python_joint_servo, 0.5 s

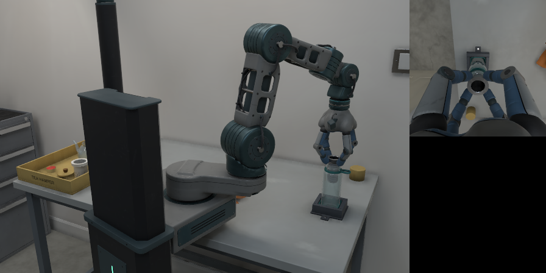R joints 62 -42 5 114 0 61 -79, 445 -254 185, 0 0 -100, 50 87 0, 39, tips 0 -29 157, 29 0 157, 0 30 157, -29 0 157. Torso joints 582. Base. Camera -680 -766 650, 69 65 -31, 68 -73 -2
arm.servo_j([1.080, -0.738, 0.082, 1.989, -0.005, 1.073, -1.385])
arm.gripper.move(0.039)
arm.move_thumb(0.000, -0.029, 0.157)
arm.move_index(0.029, 0.000, 0.157)
arm.move_middle(0.000, 0.030, 0.157)
arm.move_ring(-0.029, 0.000, 0.157)
torso.move(0.582)
base.move(0.000, 0.000, 0.000)

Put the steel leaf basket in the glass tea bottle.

arm.servo_j([1.082, -0.741, 0.100, 2.018, -0.004, 1.024, -1.384])
arm.gripper.move(0.044)
arm.move_thumb(0.000, -0.032, 0.157)
arm.move_index(0.033, 0.000, 0.157)
arm.move_middle(0.000, 0.033, 0.157)
arm.move_ring(-0.032, 0.000, 0.157)
